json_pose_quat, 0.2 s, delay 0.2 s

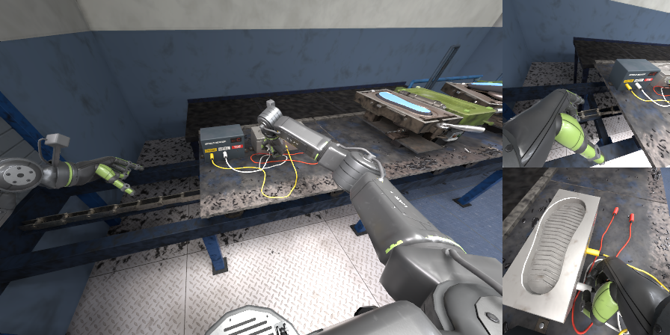R 666 -252 33, 47 32 -83, -12 -90 -41, 1, tips 15 35 106, 18 57 108, 6 45 63, -10 43 56, -22 42 51. L 545 226 103, -5 -67 -74, -100 -3 9, 72, tips 15 12 123, 16 -105 124, 7 -44 75, -10 -40 67, -21 -38 63. Base. Camera 99 -20 473, 72 -20 -66, -27 -96 0
{"right": {"position": [0.666, -0.252, 0.033], "rotation": [0.192, -0.950, 0.106, -0.224], "gripper": 0.001, "thumb": [0.015, 0.035, 0.106], "index": [0.018, 0.057, 0.108], "middle": [0.006, 0.045, 0.063], "ring": [-0.010, 0.043, 0.056], "little": [-0.022, 0.042, 0.051]}, "left": {"position": [0.545, 0.226, 0.103], "rotation": [0.280, 0.679, -0.639, 0.228], "gripper": 0.072, "thumb": [0.015, 0.012, 0.123], "index": [0.016, -0.105, 0.124], "middle": [0.007, -0.044, 0.075], "ring": [-0.010, -0.040, 0.067], "little": [-0.021, -0.038, 0.063]}, "base": [0.000, 0.000, 0.000]}

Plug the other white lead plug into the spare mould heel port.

{"right": {"position": [0.664, -0.253, 0.033], "rotation": [0.193, -0.949, 0.105, -0.224], "gripper": 0.000, "thumb": [0.015, 0.034, 0.106]}, "left": {"position": [0.552, 0.189, 0.101], "rotation": [0.272, 0.677, -0.646, 0.226], "gripper": 0.041, "thumb": [0.015, -0.009, 0.117], "index": [0.015, -0.081, 0.112], "middle": [0.006, -0.044, 0.075], "ring": [-0.010, -0.041, 0.066], "little": [-0.021, -0.039, 0.059]}}
